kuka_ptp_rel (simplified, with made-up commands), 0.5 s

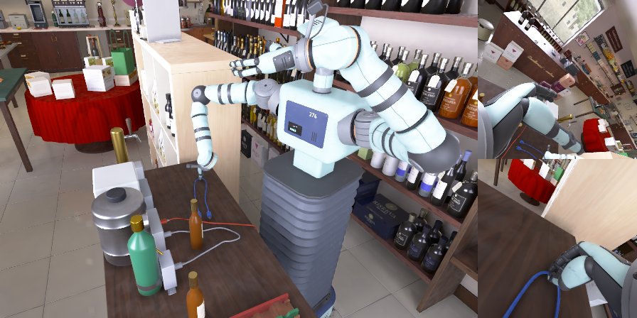R joints 61 71 -114 111 -151 95 -12, 259 -445 13, 11 -13 -98, -56 -82 4, 0, tips 13 33 103, 18 44 104, 3 45 104. L joints 89 71 -34 98 138 -66 122, 427 93 698, -17 -99 -4, -90 14 42, 81, tips 13 10 103, 18 -89 104, 3 -89 105. Torso joints 372. Base. Camera 880 604 822, -55 -67 -50, -78 63 2

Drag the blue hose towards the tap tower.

R: PTP_REL {A1 -1.05, A2 4.62, A3 0.41, A4 -6.06, A5 2.28, A6 -6.65, A7 -6.16}
R: SET_thumb({thumb_x -0.2, thumb_y -1.7, thumb_z 1.3})
R: SET_index({index_x 0.8, index_y 0.7, index_z 1.0})
